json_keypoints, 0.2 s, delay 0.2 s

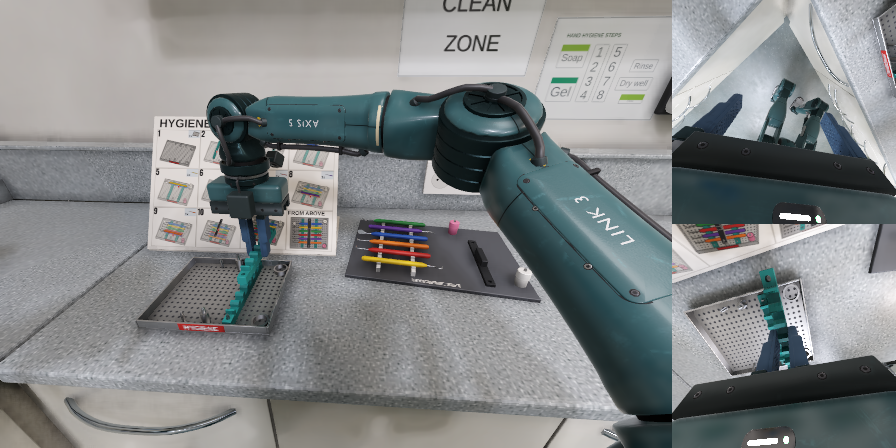R 531 -36 964, -1 0 -100, -41 -91 0, 13. L 299 245 1045, 1 0 -100, 30 -96 0, 110. Base. Head -19 28. Camera 115 -30 1218, 83 -29 -47, -33 -94 0
{"right": {"points": [532.0, -35.7, 1084.0, 538.2, -20.7, 964.0, 524.4, -50.9, 964.1]}, "left": {"points": [298.5, 245.1, 1165.3, 318.4, 183.3, 1045.3, 279.9, 307.5, 1045.3]}, "base": [0.0, 0.0, 0.000], "head": [-0.338, 0.486]}

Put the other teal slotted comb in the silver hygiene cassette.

{"right": {"points": [542.9, 55.7, 1061.0, 546.7, 65.1, 941.0, 538.8, 46.3, 941.0]}, "left": {"points": [298.5, 245.6, 1164.7, 318.3, 183.6, 1044.8, 279.9, 307.8, 1044.7]}, "base": [0.0, -0.1, 0.000]}
